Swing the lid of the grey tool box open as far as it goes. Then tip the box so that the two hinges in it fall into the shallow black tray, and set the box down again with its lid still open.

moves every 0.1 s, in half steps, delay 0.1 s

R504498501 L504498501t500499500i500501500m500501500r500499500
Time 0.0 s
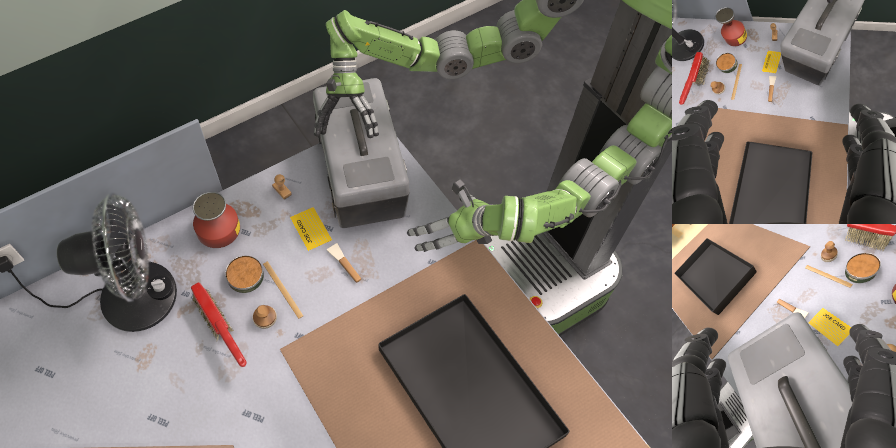C558 R486849536498572431407525528126t518426647i518574647m482574647r482426647e558833585 L539816445456577546579509560126t518574647i518426647m482426647r482574647e616808460

R505496504504498501500t500506500i500494500m500494500r500506500 L503502503491506502500t500494500i500506500m500506500r500494500
R505494510507494504500t500512500i500489500m500489500r500511500 L505510504480514503500t500488500i500512500m500512500r500488500
R508492515513492506500t500511500i500489500m500489500r500511500 L508518509466526503500t500489500i500512500m500512500r500488500
R511492520519488507500t500509499i500489499m500489499r500511499 L511526513452536501500t500491500i500511500m500511500r500489500
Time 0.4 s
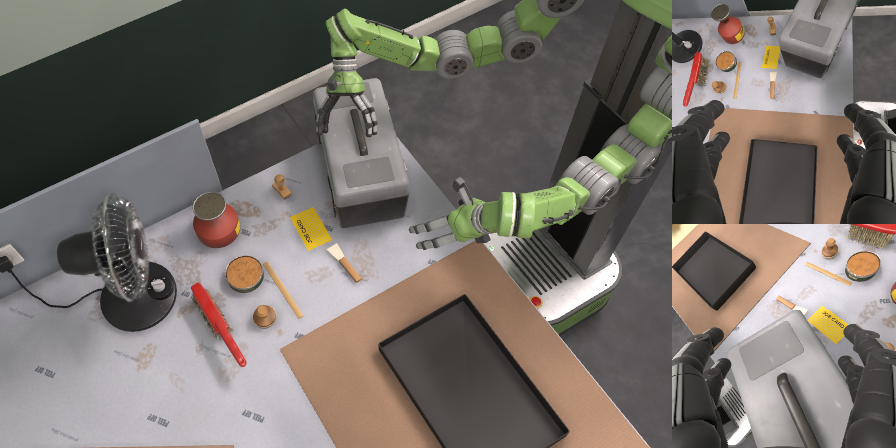C558 R487848537499575434406522526114t518435647i518565647m482565647r482435647e558833585 L539818445458581542583515554114t518565647i518435647m482435647r482565647e616808461

R512488524522486510500t500506500i500489500m500489500r500511500 L511532520442548500500t500494500i500511500m500511500r500489500
R511488526524486511500t500505500i500489500m500489500r500511500e495488494 L512536522435558496500t500495500i500511500m500511500r500489500e505480562
R511490526524486511500t500506500i500488500m500488500r500512500e493496494 L514538525433564493500t500495500i500511500m500511500r500489500e508482567
R512488524524484511500t500507500i500489500m500489500r500511500 L513538529434566489500t500493500i500511500m500511500r500489500
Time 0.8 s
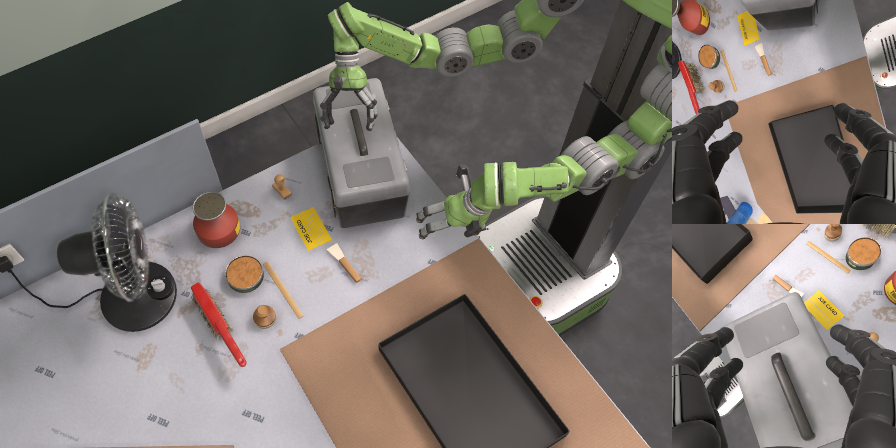C558 R489847542499584446403512520093t518443647i518553647m482553647r482447647e558830584 L541825449470594517595529510093t518557647i518448647m482448647r482552647e617805472

R512490522524484509500t500508500i500489500m500489500r500511500 L512540531437568486500t500492500i500511500m500511500r500489500
R514488523524486509500t500508500i500488500m500488500r500512500 L513538535440570483500t500491500i500512500m500512500r500488500
R514488523524486509500t500508500i500488500m500488500r500512500 L515538535442570479500t500491500i500512500m500512500r500488500e506544558
R514488525524484511500t500509500i500490500m500490500r500510500 L514538539443570475500t500491500i500510500m500510500r500490500e505562556
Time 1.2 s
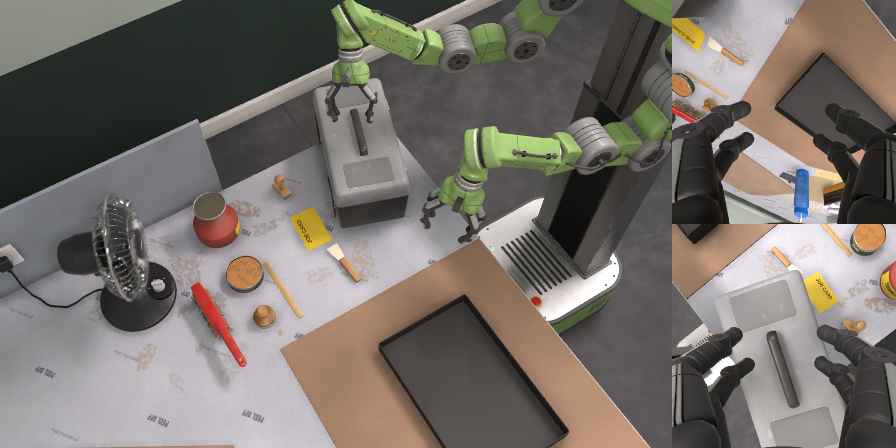C558 R491845548498592461401502511070t518453647i518539647m482539647r482461647e559825582 L543834454480597486588511454070t518547647i518461647m482461647r482539647e621806486

R514490523524484511500t500509500i500495500m500495500r500505500 L514540544445570474500t500492500i500505500m500505500r500495500e507566554
R514490523524486509500t500511500i500496500m500496500r500504500 L514538544446570472500t500490500i500504500m500504500r500496500e518562553
R514490523524486509500t500501499i500497499m500497499r500503499 L514538546447568468500t500499499i500503499m500503499r500497499e527558551
R514488523524484511500t500510498i500482496m500482496r500518496 L513538548445568466500t500490498i500518496m500518496r500482496
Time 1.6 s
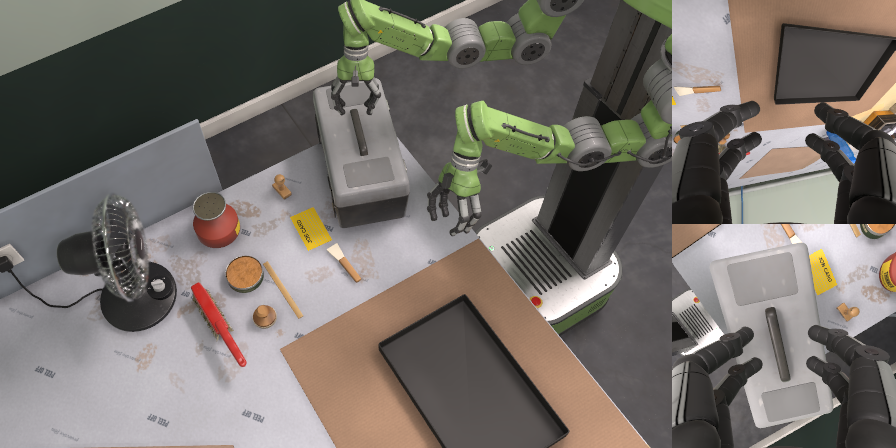C558 R493844553494597476400494499051t518464647i518532647m482532647r482468647e563819580 L546841462484589457553471420051t518536647i518468647m482468647r482532647e624819497

R514490523524486511500t500503500i500499500m500499500r500501500 L513536549446566464500t500497500i500501500m500501500r500499500e542548543
R512490522522486510500t500504501i500503501m500503501r500497501 L514536554446566464500t500495501i500497501m500497501r500503501e545548538
R511492520521488508500t500501501 L513536556447564462500t500499501e549542533
R511492513517490507500 L511536555447562460500e549534525
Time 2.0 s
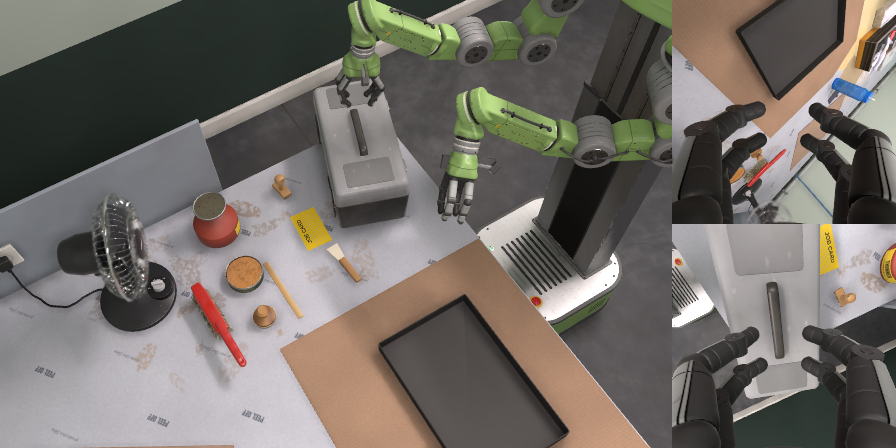C558 R495842559488599491402487487044t518468647i518528646m482528646r482472646e568817579 L548849473478572434500432427043t518531647i518472647m482472647r482528647e633830506

R508494509511494505500 L511536557445560459500
R505498504 L510536559443560459500
L509534561441558458500
L507534562439556458500
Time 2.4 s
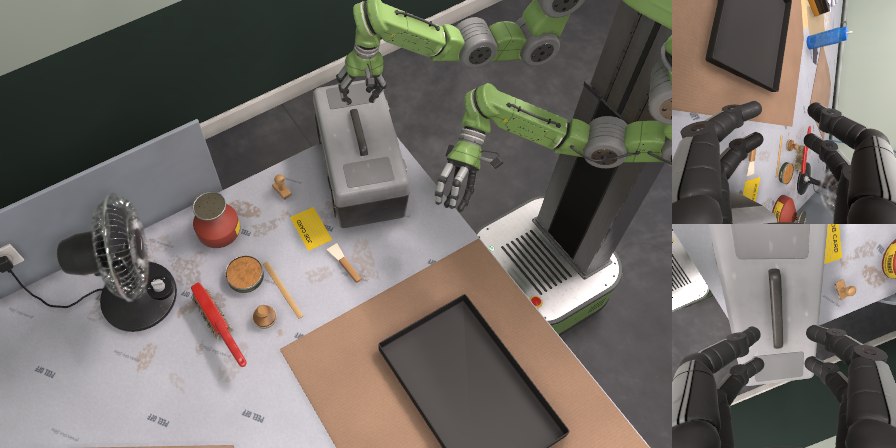C558 R495841561486599497403486483045t518469647i518530647m482530647r482470647e570817578 L549855485464550421453417469045t518531647i518470647m482470647r482530647e643836510

L506534564439556458500
L505532564437554459500
L504530566434552460500
L501530567433550460500
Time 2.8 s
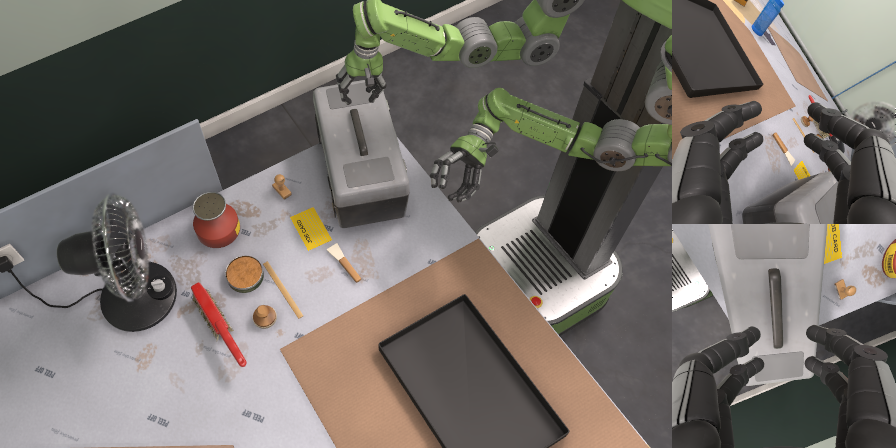C558 R495841561486599497402486483045t518469647i518530647m482530647r482470647e569817578 L549862498444528422429436528045t518531647i518470647m482470647r482530647e652841511

L500530571432548462500
L498528572431548464500
L496528572428546467500e516504496
L494526571426546468500e511502497
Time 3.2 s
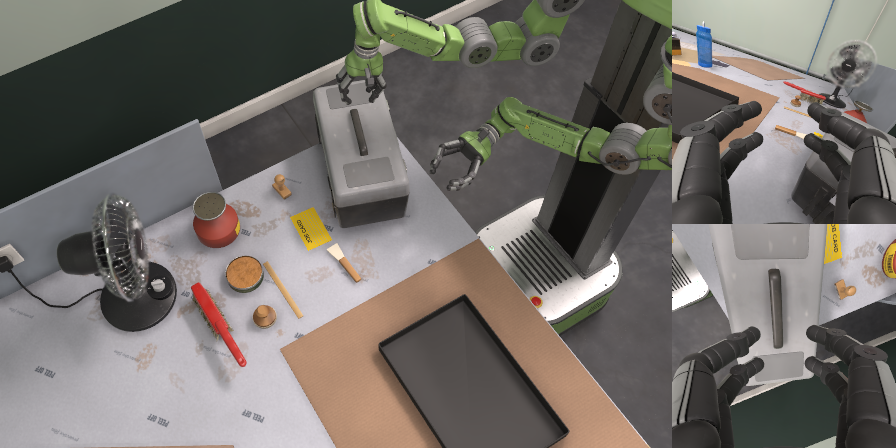C558 R495841561486599497402486483045t518469647i518530647m482530647r482470647e569817578 L548867514424510436435482574045t518531647i518470647m482470647r482530647e656843510

L491526574423544472500e507504498
L489526574422544473500e504508499
L484522577421542477500e502506501
L482522576421542479500e498504501
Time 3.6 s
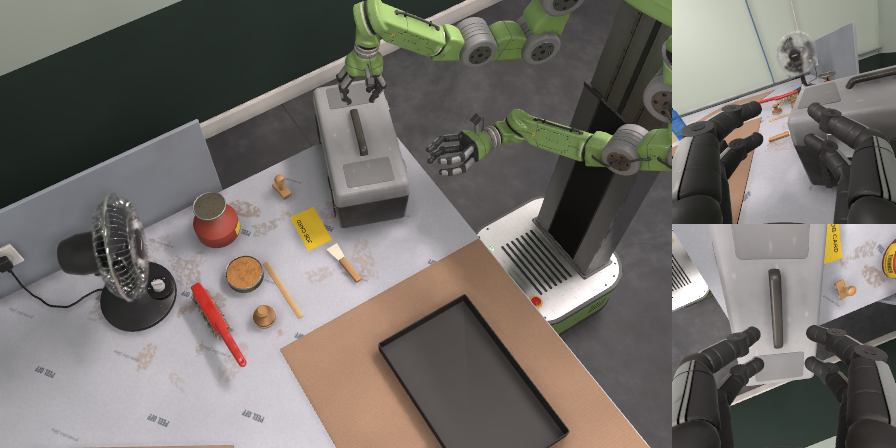C558 R495841561486599497402486483045t518469647i518530647m482530647r482470647e569817578 L545873530408497460463540584045t518531647i518470647m482470647r482530647e658844510

L479522579420542483500e495502503
L477520579418542487500e491500504
L473520580417542491500e486500506
L470518581416542495500e479498508
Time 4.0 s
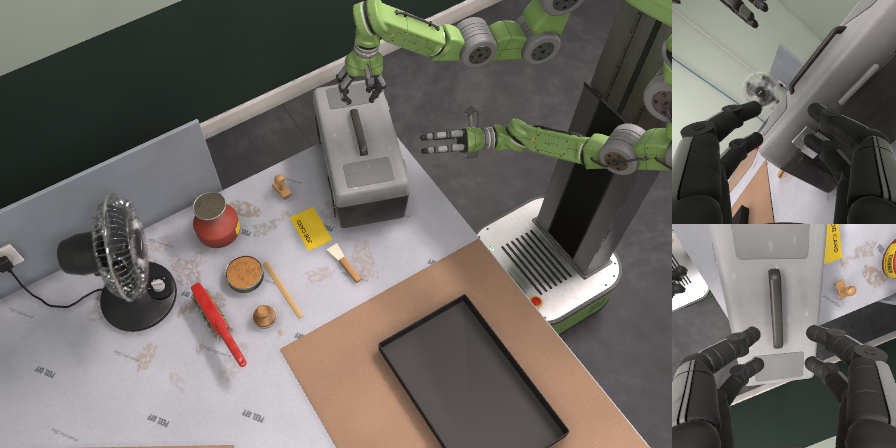C558 R495841561486599497402486483045t518469647i518530647m482530647r482470647e569817578 L541878548400494492491585552045t518531647i518470647m482470647r482530647e657845511

L470516575424538497500
L471510564435532500500
L475506551458522500500
L480504540481512501500
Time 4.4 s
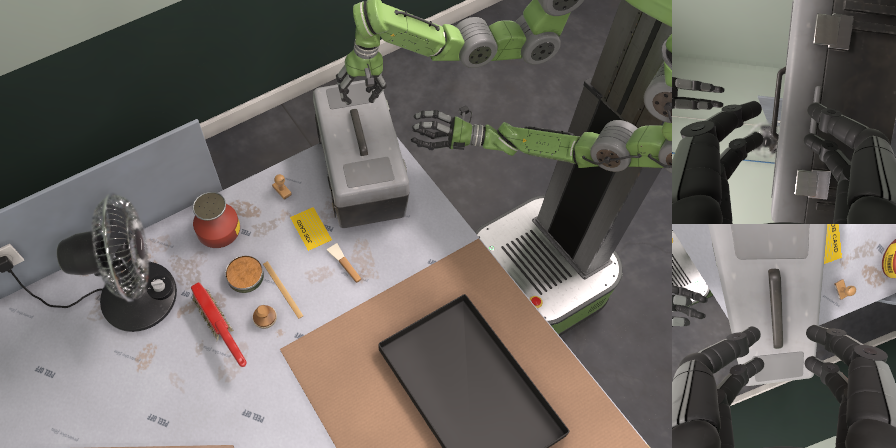C558 R495841561486599497402486483045t518469647i518530647m482530647r482470647e569817578 L535882564402498519499600504045t518531647i518470647m482470647r482530647e652844514

L488500528
hold
L500496500
hold
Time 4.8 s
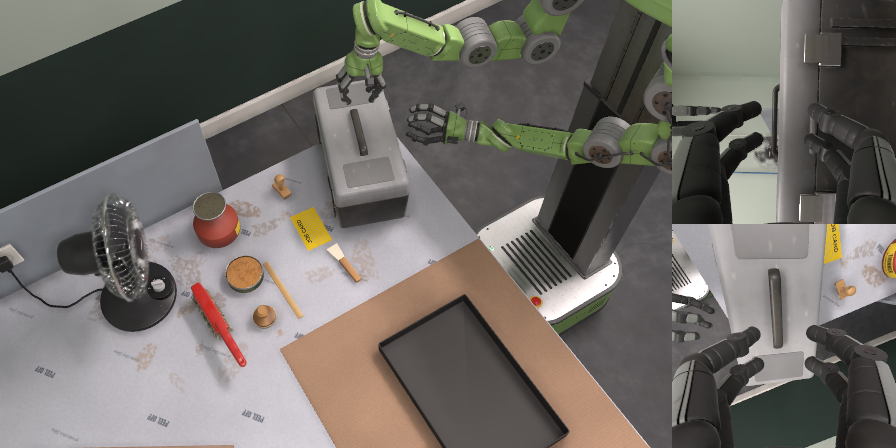C558 R495841561486599497402486483045t518469647i518530647m482530647r482470647e570817578 L532882569403499522499600500045t518531647i518470647m482470647r482530647e648844516

hold
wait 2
R504498499 L502498499
hold
hold
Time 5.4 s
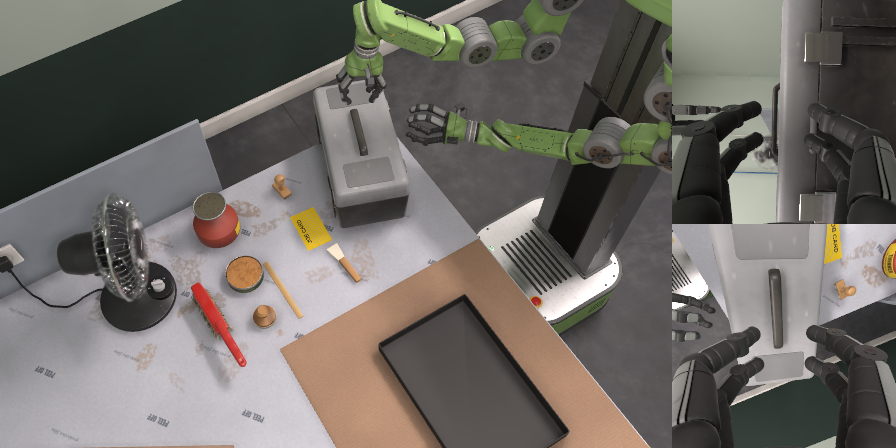C558 R495841561486599497402486483045t518469647i518530647m482530647r482470647e570817578 L532882569403499522499600500045t518531647i518470647m482470647r482530647e648844516

L504498499
R504502499e500502500 L504502499e500504500
R504514499e500514500 L502514499e500516500
R504532499e500530500 L502532499e497528503
R502542499e500540500 L502542499e495536503
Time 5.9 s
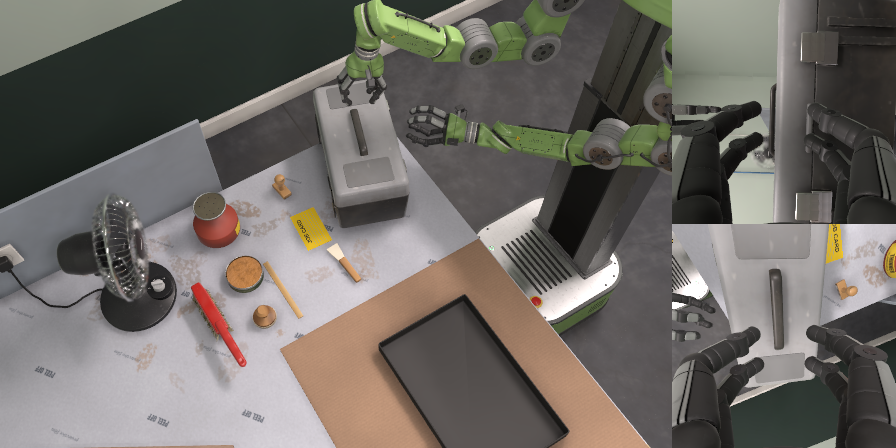C558 R496844561486599497402486483045t518469647i518530647m482530647r482470647e570818578 L532885569403499522499600500045t518531647i518470647m482470647r482530647e648846516

R502540499e498540499 L502538501e498538501
R502536499e498538499 L502536501e500538500
R504534499e498538499 L502534499e500538500
R504534499e498538499 L502536499e500538500
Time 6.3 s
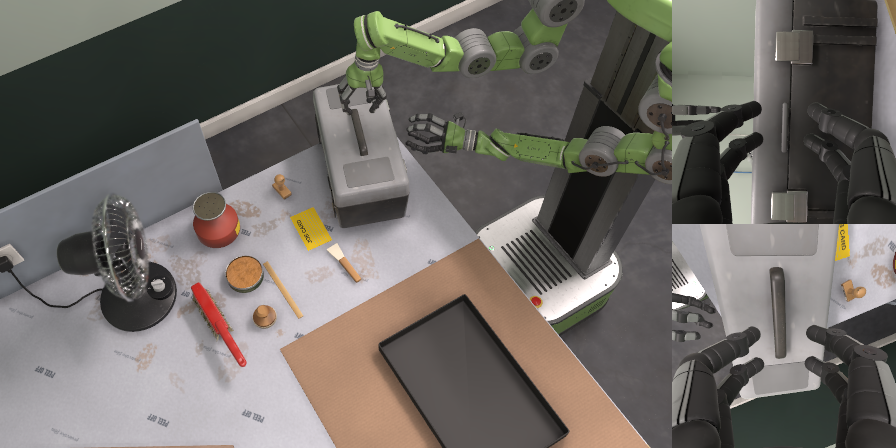C558 R496852561486599497402486483045t518469647i518530647m482530647r482470647e570826578 L532893569403499522499600500045t518531647i518470647m482470647r482530647e648853517

R504536499e498538499 L502536499e500538500
R502536501e498538499 L502536501e500538500
R502536501e498538499 L502536501e500538500
R502532499e498534499 L502532501e500536500
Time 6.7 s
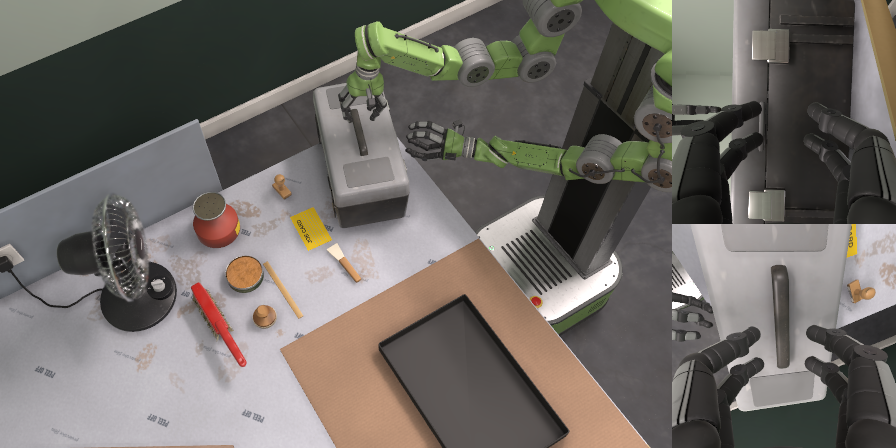C558 R496860561486599497402486483045t518469647i518530647m482530647r482470647e570834578 L532901569403499522499600500045t518531647i518470647m482470647r482530647e648861517

R504520499e496524499 L502520499e505530497
Le502514499
hold
hold
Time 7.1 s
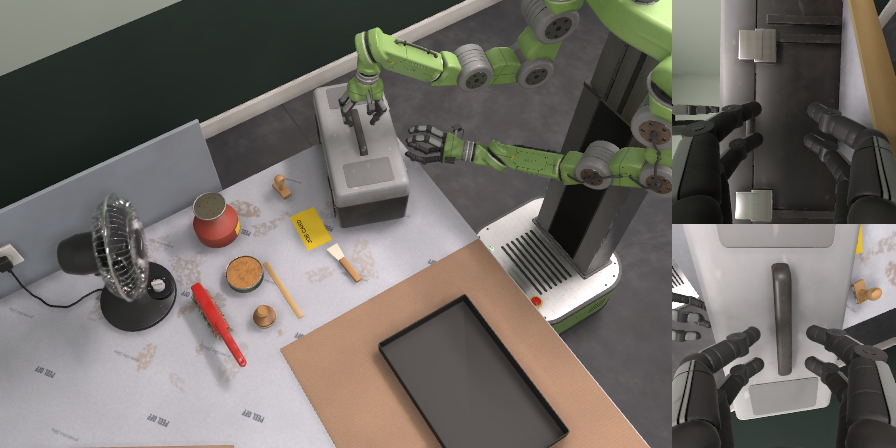C558 R496864561486599497402486483045t518469647i518530647m482530647r482470647e570840578 L532905569403499522499600500045t518531647i518470647m482470647r482530647e648867516

hold
Re496500499 Le500502500
hold
hold
R501510498502500494500t500502500i500499500m500499500r500501500 L497500497
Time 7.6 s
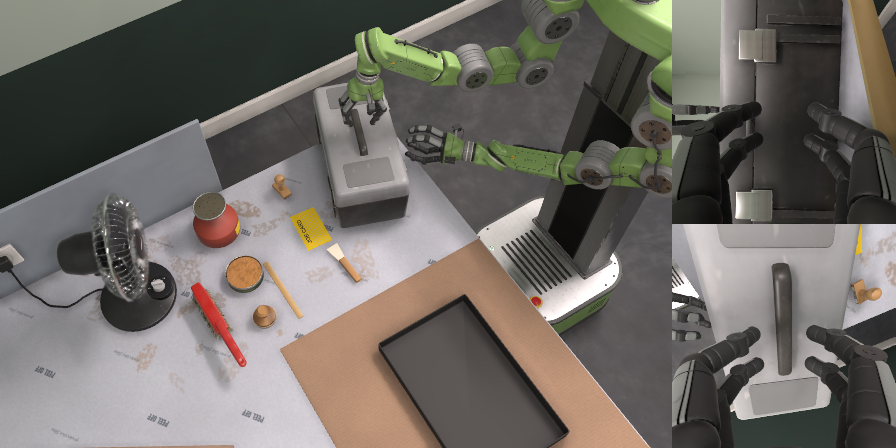C558 R496864561486599497402486483045t518469647i518530647m482530647r482470647e570839578 L532905569403499522499600500045t518531647i518470647m482470647r482530647e648867516

R499526498503500488500t500509498i500487497m500487497r500513497e488490497 L488500497e496504501
R495538496504500487500t500502500i500497500m500497500r500503500e485490496 L477500493e482502505
R492542498504500487500t500506499i500492498m500492498r500508498e483496495 L473500494
R494538498t500499501i500503501m500503501r500497501e486506498 L475500493
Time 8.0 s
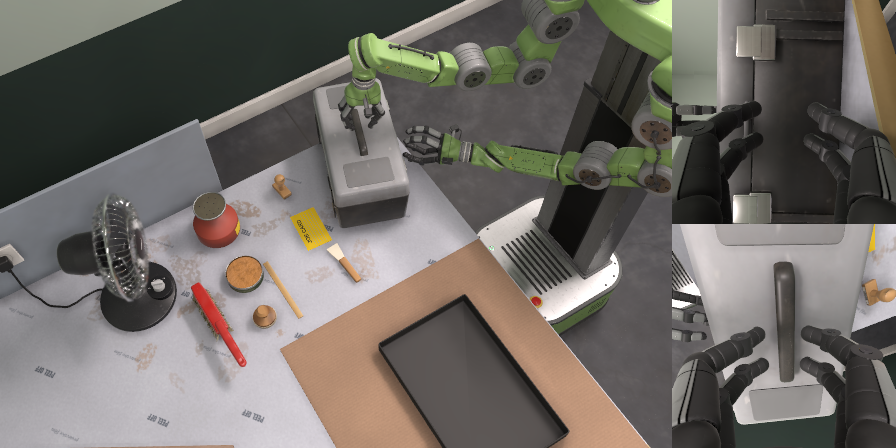C558 R495869560493600499402493483032t518475646i518523645m482523645r482477645e568838578 L529905568403499522499600500045t518531647i518470647m482470647r482530647e647868517

R498530499e500510500 L481500494
R502520499 L487496496
R502514499 L494496498
hold
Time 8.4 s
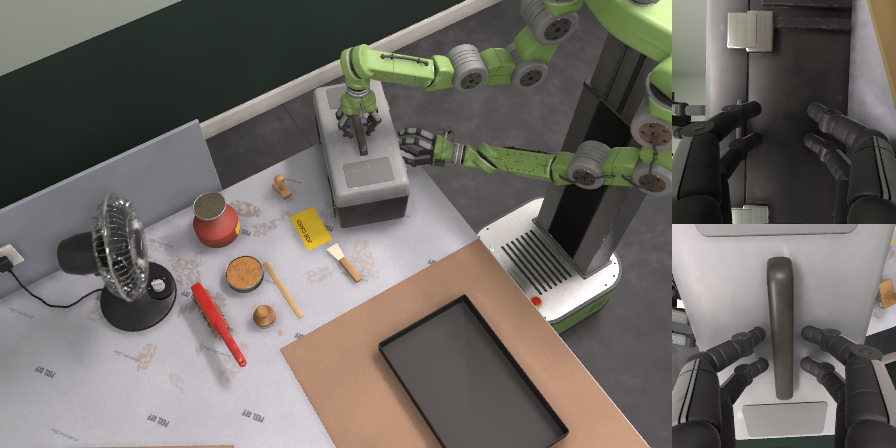C558 R494876560497600500402497483035t518474647i518525646m482525646r482475646e567839577 L525905567403499523499600500045t518531647i518470647m482470647r482530647e644869518

L498498499
Lm500499500
hold
hold
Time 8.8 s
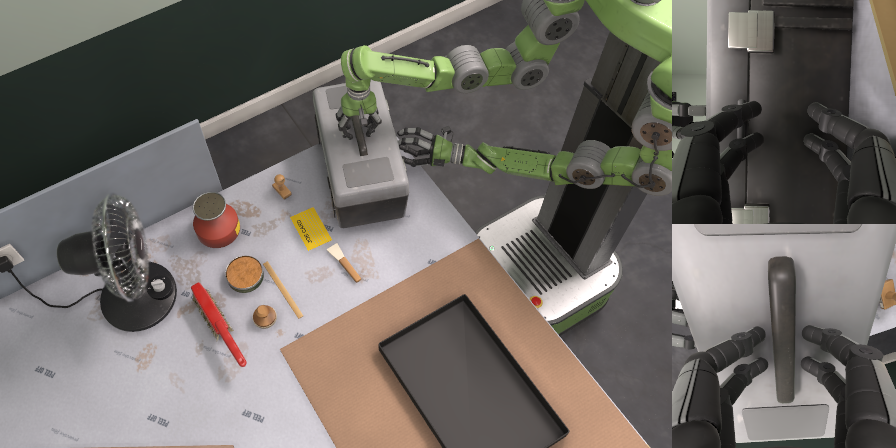C558 R494877560496600500402496483035t518474646i518526646m482526646r482474646e567840577 L524905567403499522499600500045t518531647i518470647m482470646r482530647e643869518

Rt500501500i500499500m500499500r500501500 Lm500499500
Rt500504500i500495500m500495500r500504500 L501498498
Lm500498500
Rt500504500r500504500
Rt500504500i500495500m500495500r500504500
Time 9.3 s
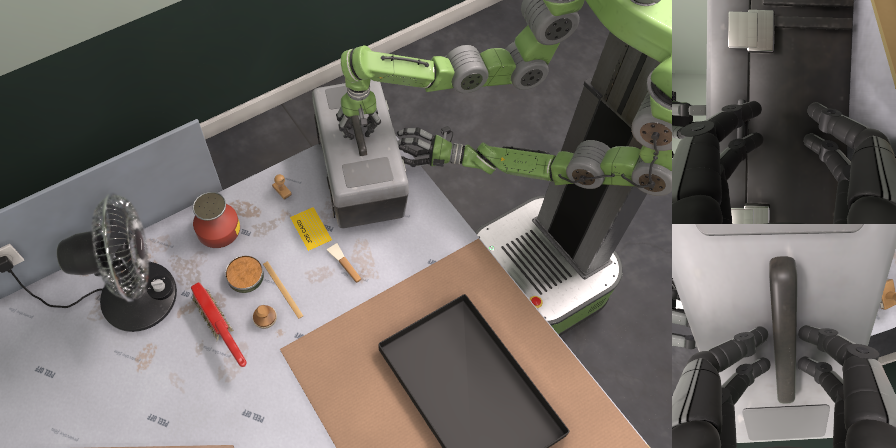C558 R494877560497600500402497483028t518478646i518522646m482522646r482477646e566840577 L524905567403499522499600500045t518531647i518470647m482470646r482530647e643869518

Rt500504500r500504500
Rt500504500i500496500m500496500r500504500 Lm500499501
R502502501500500500500t500504500i500501500m500501500r500504500
Rt500504500i500501500m500501500r500504500 Lm500500501
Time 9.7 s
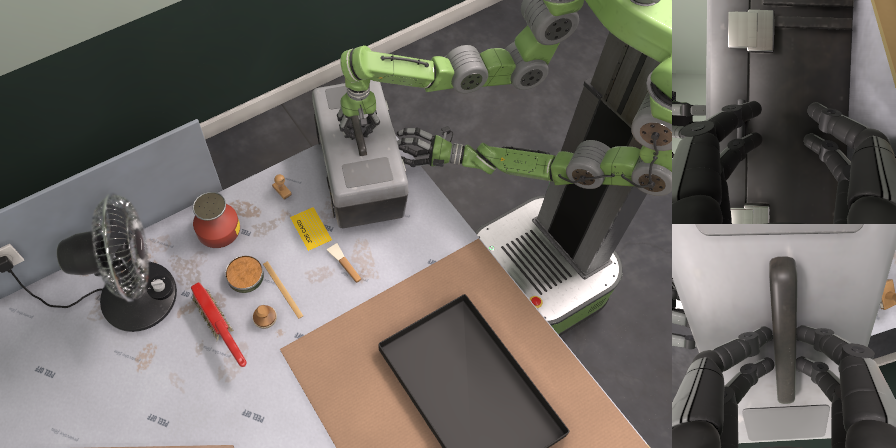C558 R494877560496600500402497483021t518482646i518519647m482519647r482482646e566840577 L524905567403499522499600500045t518531647i518470647m482469647r482530647e643869518

Rt500504501r500504501
Rt500499500r500504500
R502502499t500503499i500494499m500494499r500504499
Rt500516492i500474489m500474489r500523489
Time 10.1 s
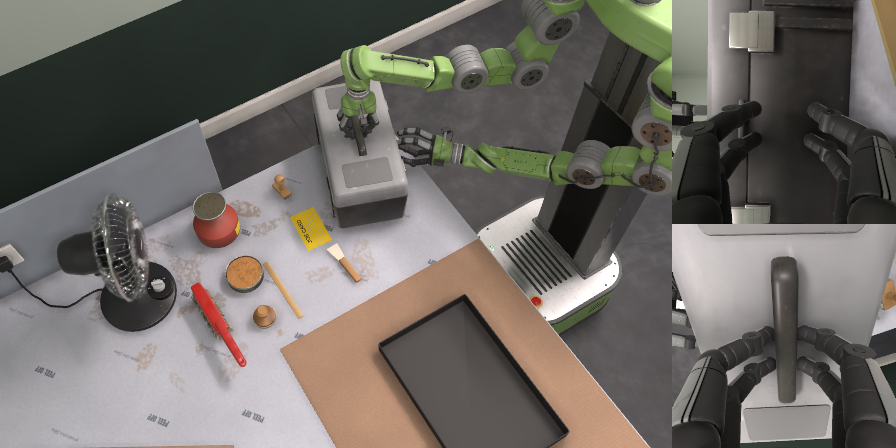C558 R494877560497600500402497483021t518484647i518521647m482521647r482484647e566840577 L524905567403499522499600500045t518531647i518470647m482469647r482530647e643869518

Rt500528485i500459477m500459477r500538476 Lm500501500
Rt500532480i500454469m500454469r500544468 Lm500501499
Ri500456470 L496498499
Ri500456470m500456470r500543470 L490496497m500501499
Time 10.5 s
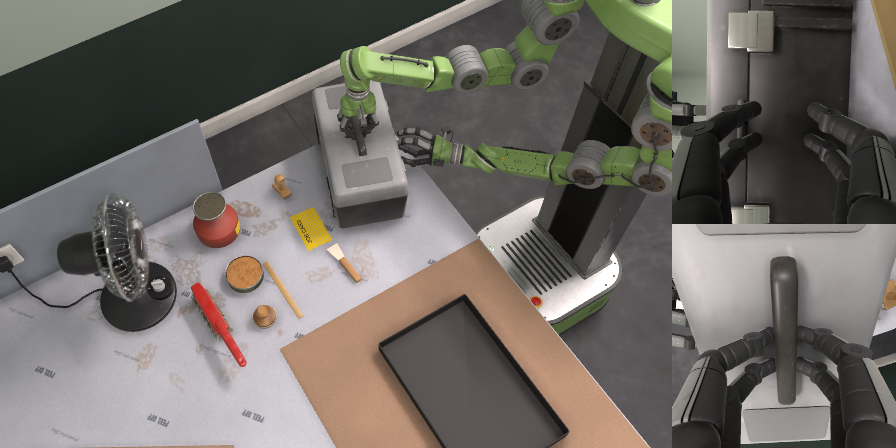C558 R494877560497600500402497483015t518486645i518517646m482517646r482486645e566840577 L524905567403499522499600500045t518531647i518470647m482469647r482530647e643869518

R504496499t500530482r500542470 L488492497
R506496500 L488486497m500500501
R508494500e506488502 L490480497e494498500
R512492501 L494474498
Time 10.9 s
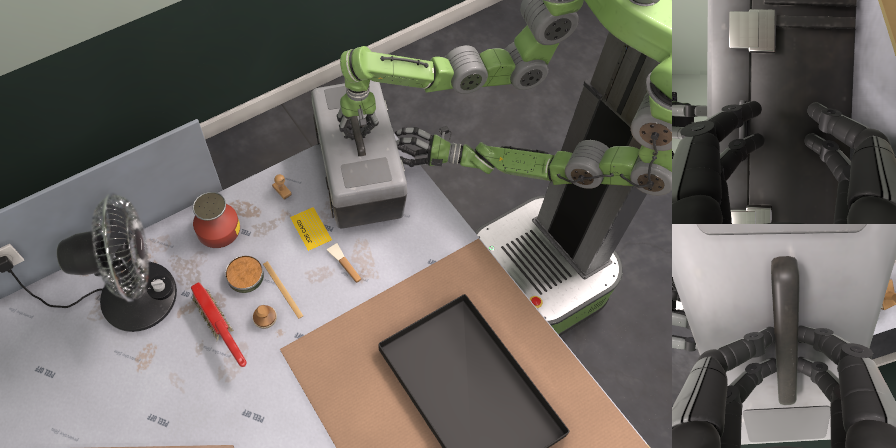C558 R493877560496600500402496483014t518487645i518518646m482518646r482487645e567840577 L523904567403499522499600500045t518531647i518470647m482472645r482531647e642868518

R514490502 L496470499m500496503
R514490502 L496468499m500492504r500498500
R514488502e504482501 L496466499502502507500m500488504
R514488502e506478502 L496470501504502509500m500484505r500497500
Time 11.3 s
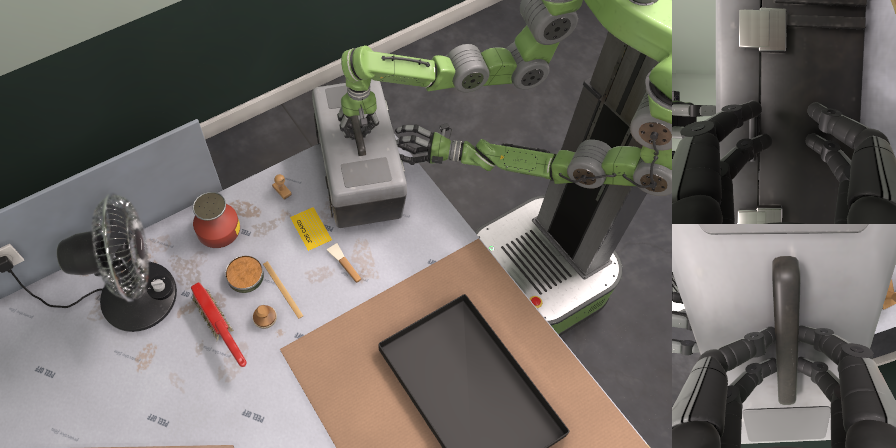C558 R494877560496600499402496483014t518488645i518518646m482518646r482487645e568839578 L523901567402500522500600500045t518531647i518470647m482480644r482532647e644867517

R514488502 L494474500503500511500m500481505
R512488501 L493472502m500479505r500495500
L493472502502500509500m500477504r500495499
R513490499 Lm500475504r500494500
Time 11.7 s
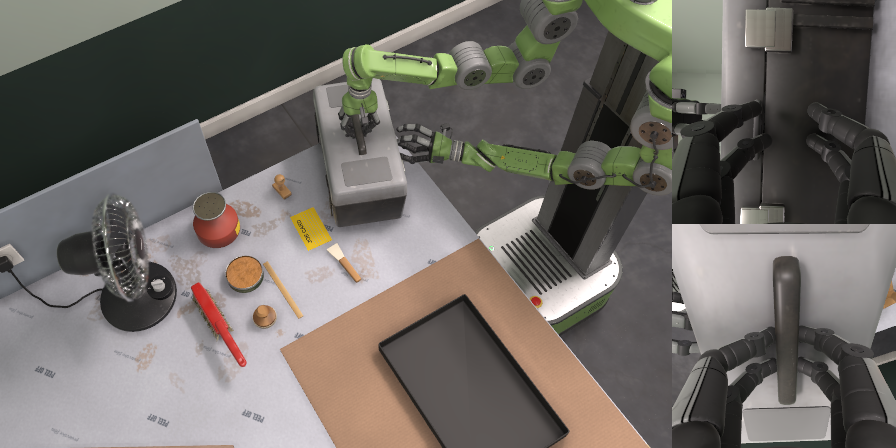C558 R494876560496600499402495483014t519488645i518518646m482518646r482488645e569837578 L523900567403496522496600501045t518531647i518470647m482480645r482533647e644868517

Lm500473503r500494500
L489474501501502504500m500472503r500494500
Lm500471503
Lm500470502
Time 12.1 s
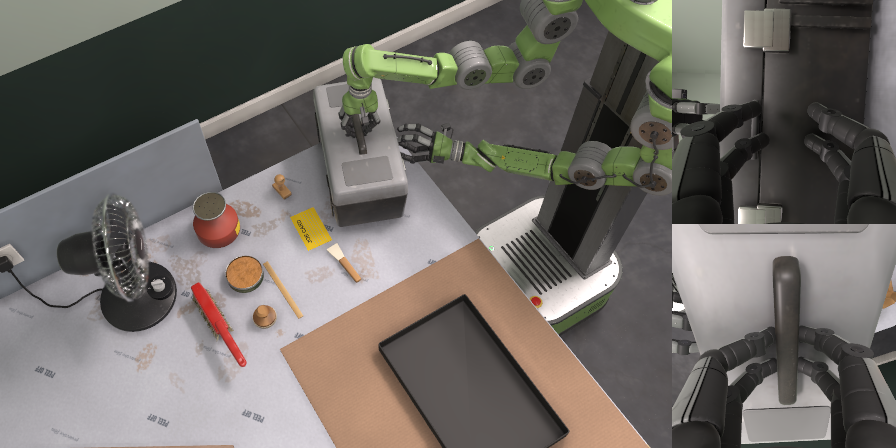C558 R494875560496600499402496483014t519488645i518519646m482518646r482488645e569836578 L524900567403495522496600501045t518531647i518470647m482477645r482531646e645868517

Lt500501500i500499500m500469502
R512494501 L485476500502500509500t500506500i500493500m500461500r500503501e481496507
R515492500 L481478501503500511500t500509500i500490500m500456498r500509501
R516492501 L483478501502502513500m500454497r500512501
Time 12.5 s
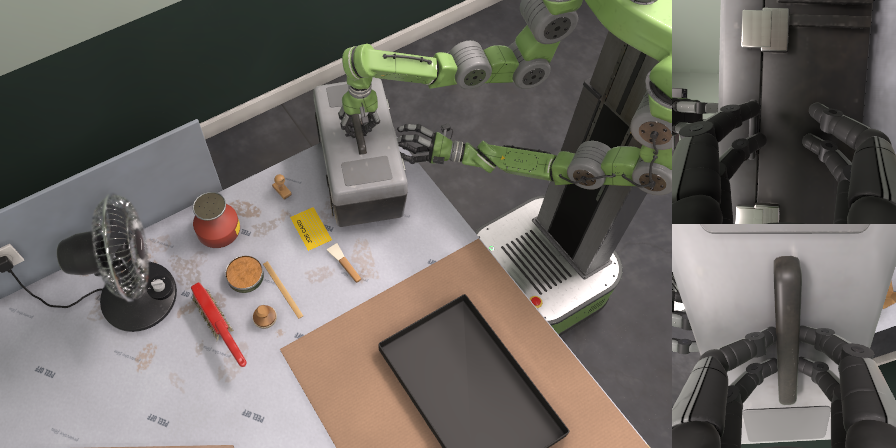C558 R494875560496600499402496483014t519489645i518519646m482518646r482488645e569836578 L524900567403494522494600501051t518534647i518467647m482473646r482528646e644868517

R518492501 L489476503502502513500m500453496r500515502
R520492502 L491474504502502513500m500453495r500517502
R520492502 L492472506503502511500m500454494r500518502
Lm500463493r500515502
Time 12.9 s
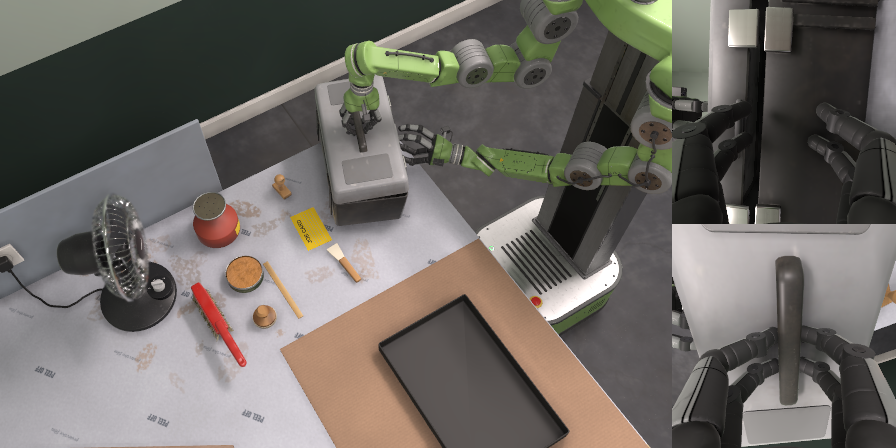C558 R496873561495600499402495483014t519490644i518520646m482520646r482489644e570835578 L524901567403489522489599502063t518539647i518460647m482456647r482535645e643870518

Lm500467493r500514502
Lm500469494
Lm500471494r500514502
R512514501 Lt500498500i500502500m500478497r500506503
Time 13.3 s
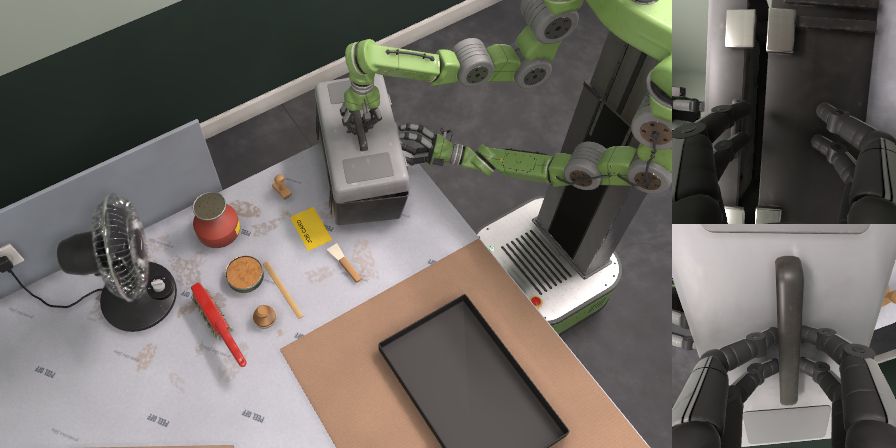C558 R496872560495600499402495483014t519490644i518520646m482520646r482490644e570834578 L524901567403488522489599503063t518540647i518460647m482454647r482538645e642871518

R502508499502500494500 L493468502512504503500t500493500i500507500m500501500r500494502
R488500497503500490500 L497462503524506496500t500488500i500512500m500510500r500489501
R476490495503498488500 L498456506538508490500t500488500i500512500m500511500
R471478494503498490500 L501460504546510486500t500493500i500512500m500512500r500488500
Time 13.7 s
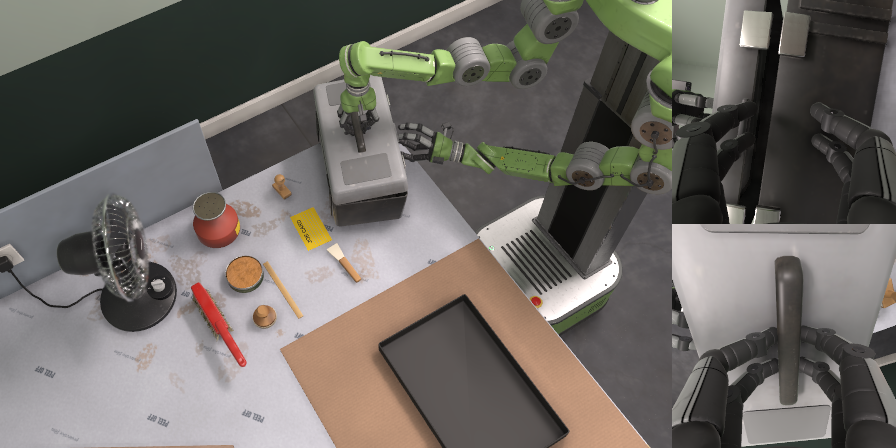C558 R493873560500600500401500483014t519490644i518520646m482519646r482489644e567833578 L524898568403490523493599515047t518531647i518468647m482463646r482536647e643870517

R475472493502500494500 L503470503549510481500t500494500i500506500m500512500r500490500
R483466495501500496500 L501474502550510479500i500504500m500511500r500495500
R490472497i500452468m500453468e478488496 L495474503547510482500m500505500r500495500
Re490504497 L489478501538508484500t500497499i500504499m500502499r500497499
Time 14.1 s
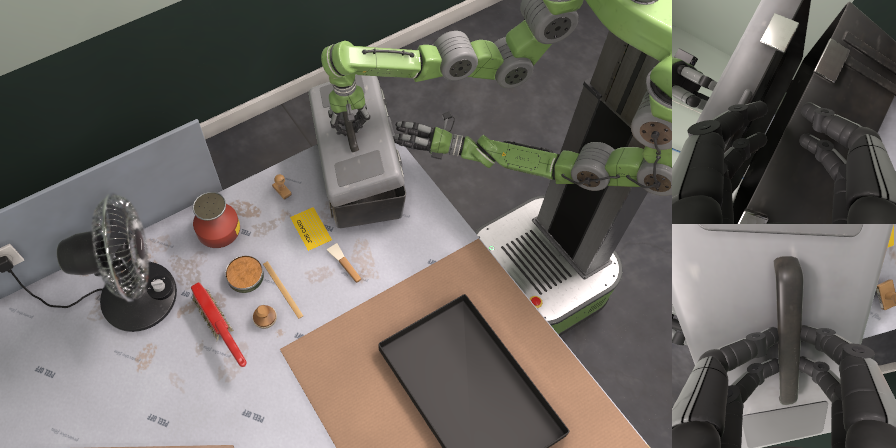C558 R489870559507600501402507483014t518490643i518521647m482520647r482490644e559825576 L523892569404495527509587548032t518524647i518476647m482475647r482525647e646868516

Rt500526485i500451467m500452467r500538473 L488486499524506490500t500499500i500501500m500501500r500498500
R502486499502500507500 L490490497
Lt500501500
L499496498
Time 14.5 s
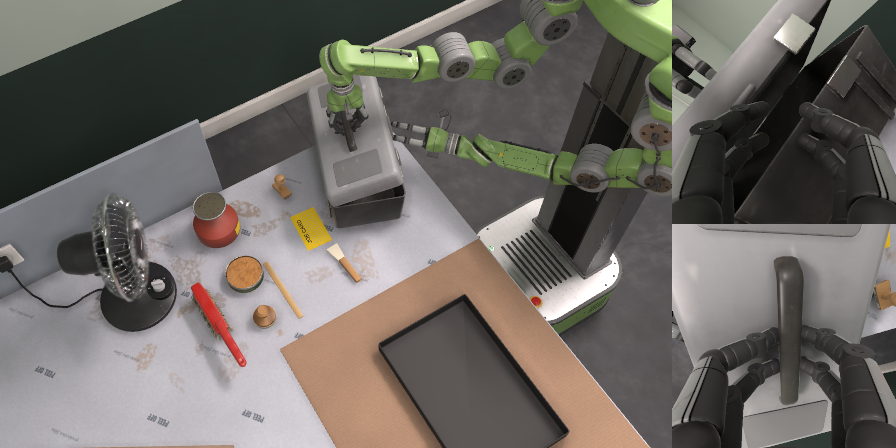C558 R488870559506600501402506482014t518491643i518521647m482520647r482490644e557826576 L520890569405497530516579560029t518522647i518477647m482476646r482524646e645869515

hold
hold
R506494500502502501500t500522488i500456473m500457473r500533478
Rt500510496i500479492m500479492r500515493 Lr500498500
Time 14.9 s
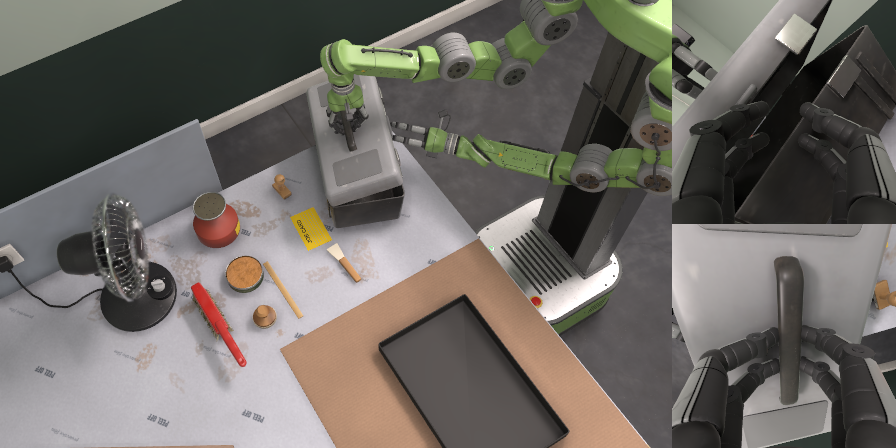C558 R488870559506600501402506482014t518491643i518521647m482520647r482490644e558826576 L520890568405497530516579560030t518523646i518477647m482477647r482524647e645869515

R506494500501500502500t500499500i500500501m500500501r500500501
Rt500499500i500501500m500501500r500499500
Rt500499499i500501499m500501499r500499499
Rt500498500i500501499m500501499r500499499
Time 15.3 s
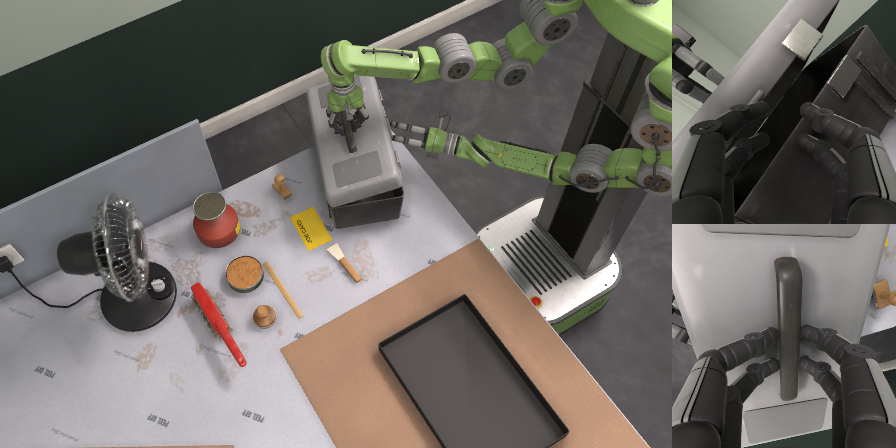C558 R488869559505600501402505483019t518488644i518523648m482522648r482487645e558827576 L520890568405497530516579560030t518523646i518477647m482477647r482523647e645869515

Rt500494501i500504500m500504500r500493501
R501502498t500489503i500504500m500505500r500488502 Lr500501500
Rt500489502m500503499r500489501 Lm500497501
Rt500492502i500501499r500492501 Lm500496501
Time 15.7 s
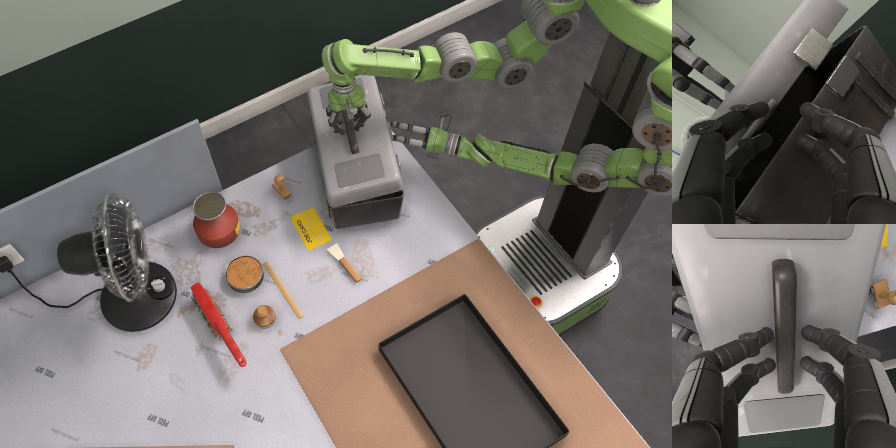C558 R488869559505600501402505483029t518481645i518526647m482526647r482481646e558827576 L520890568404496529515579560030t518523646i518477647m482479646r482522647e645869515

hold
Rt500498501r500497501 Lm500495501
hold
R505486504t500499500 Lm500495501
R507472510 Lm500495501
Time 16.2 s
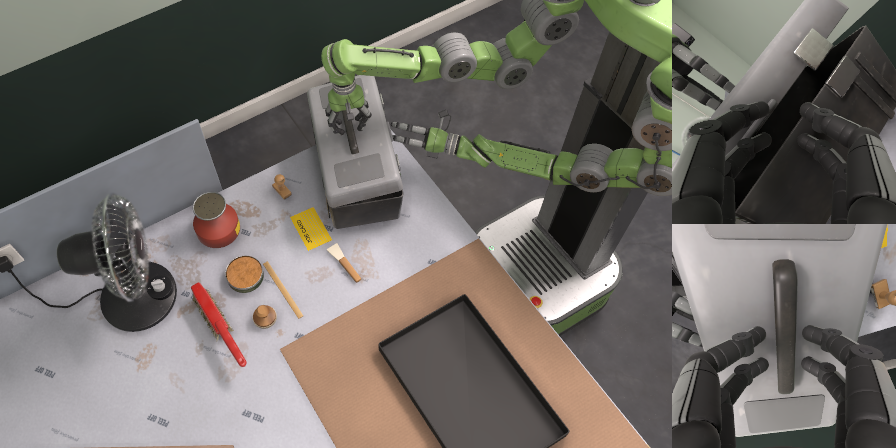C558 R488869559505600501402505483035t518475647i518526647m482526646r482475646e558827575 L520890568404496529515579560030t518523646i518477647m482479646r482523647e645869515

R509458527501504504500 Lm500494501
R508452544502508509500
R507450569502514515500e523500529
R506454589504522524500e529522536 Lm500494502e496490501
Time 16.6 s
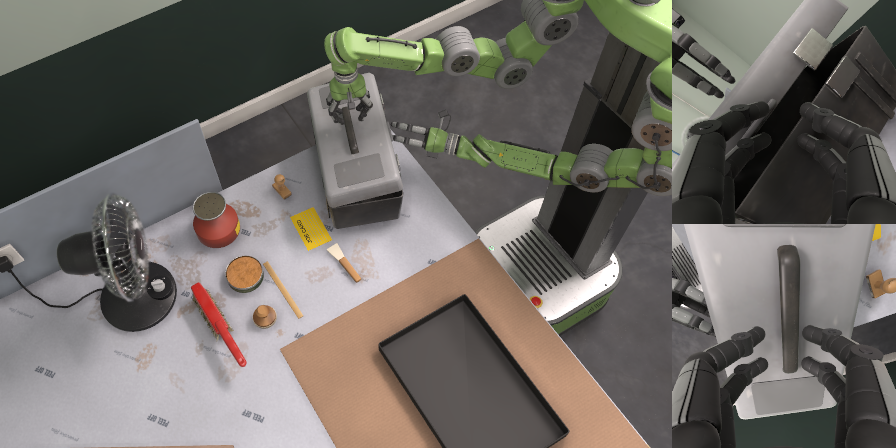C558 R489862565502600502401502485036t518474647i518526647m482526646r482474647e560823578 L520890568404496529515579560030t518523646i518477647m482478646r482523647e645869515

R501460611505528533500 L498490499
R500464623508532538500 L494476498501500498500m500494502
R501468627507536540500 L490468497499500498500
R499470625507536540500 L487460496499500498500
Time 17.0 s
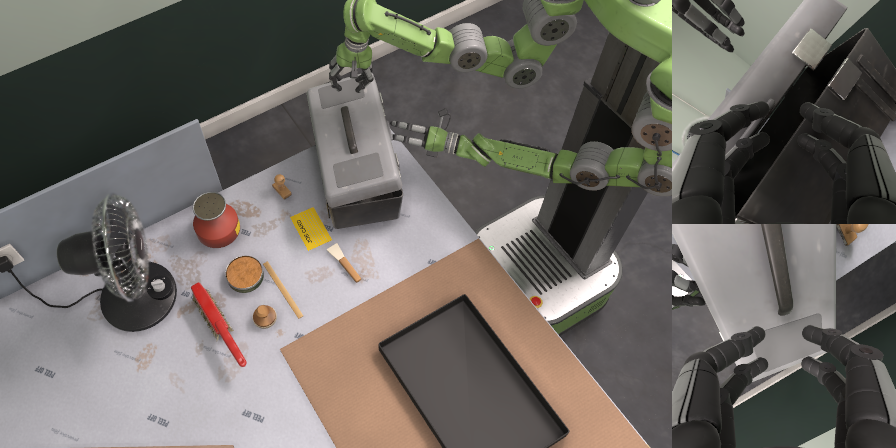C558 R488853587481598506402480504036t518474647i518526647m482526646r482474647e567830587 L520889568404497529516579560030t518523646i518477647m482477647r482523647e644867515

R501476613505536539500e521560535 L480452496497500495500m500495500
R504484595500534535500e519560528 L474444495498498493500m500496500
R511494570495532532500 L466436494496496491500
R516504546490530526500 L460430495497494489500
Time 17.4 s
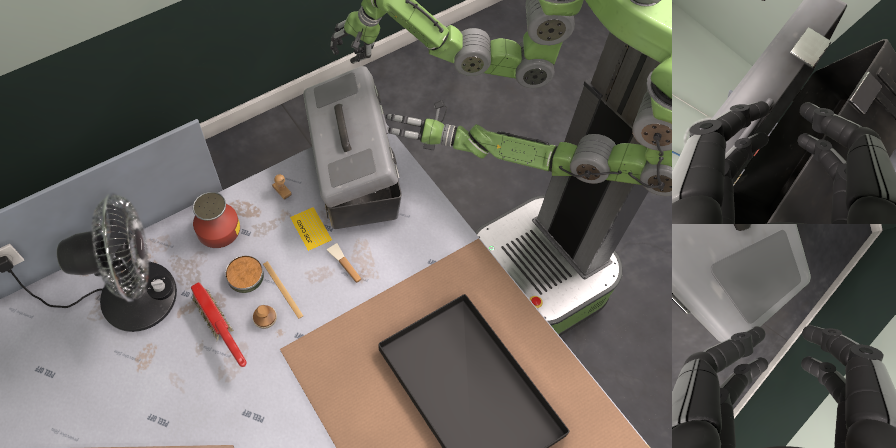C558 R488848610458589516415455527036t518474647i518526647m482526646r482474647e573842594 L516880568404500528517579559030t518523646i518477647m482475647r482524647e642858516

R517510528488528521500 L457432492498492487500m500498500
R516512517486524519500 L457438492498492487500m500499500
R517514513486522519500 L455446491497492489500m500499500
R519516514484524520500 L446444491497492489500m500501500
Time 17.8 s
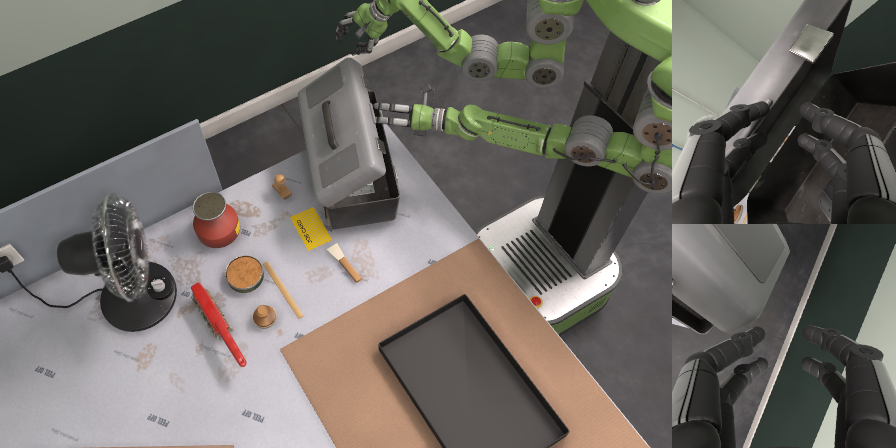C558 R490850618447583518431445547036t518474647i518526647m482526646r482474647e580850596 L507867567403508523520578559029t518523646i518478646m482474647r482524647e636845519

R521518514482526520500 L439446489497490489500
R521520514481528522500 L434454489497490489500
R519520514481528522500 L436464490499492489500m500501500
R514522510482526520500 L437474488498492491500
